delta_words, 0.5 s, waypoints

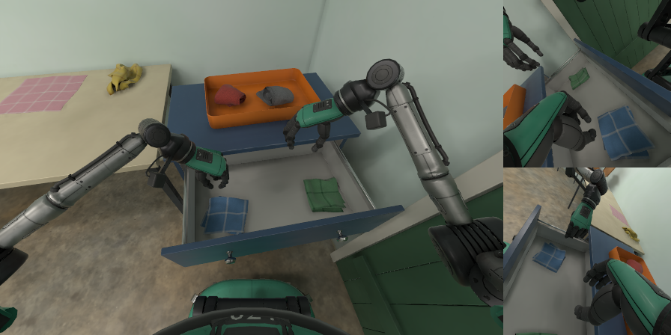R 141 373 342, 0 100 -1, -98 0 22, 46, tips 15 17 125, 21 77 126, 4 77 125, -13 78 122, -28 79 109. L -104 467 272, -4 100 -1, -100 -4 -6, 4, tips 15 -33 124, 15 -61 125, 6 -44 74, -10 -41 66, -21 -39 60. Base. Head 0 45. Camera 1254, 0 81 58, 100 0 0

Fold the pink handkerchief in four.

R left 3 up 3 away 3 cw 31 open 1t500500500i500500500m500500500r500500500l500500500 L left 9 up 72 away 10 ccw 34 tipright 2 open 1t500499500i499499501m499500500r500500500l500500500 B500500500
